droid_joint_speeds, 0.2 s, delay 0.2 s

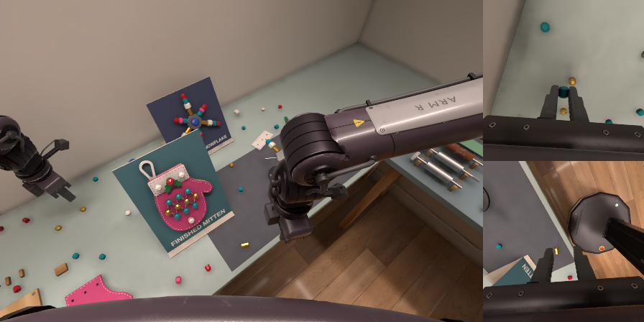R joints 103 28 -113 129 -70 -1 83, 322 -84 980, 0 0 -100, -96 -26 0, 30. L joints 90 71 -121 75 -60 8 -114, 440 527 873, 0 0 -100, -50 -87 0, 15. Torso joints 806. Base. Head 2 54. Camera 130 2 1507, 58 2 -82, 3 -100 0

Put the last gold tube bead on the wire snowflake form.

[0.00, 0.03, -0.01, -0.01, 0.01, 0.00, -0.03, 0.73, 0.00, -0.01, 0.00, 0.00, -0.01, -0.01, 0.01, 1.00, 0.000, -0.003, 0.002, 0.00, 0.00, 0.00]
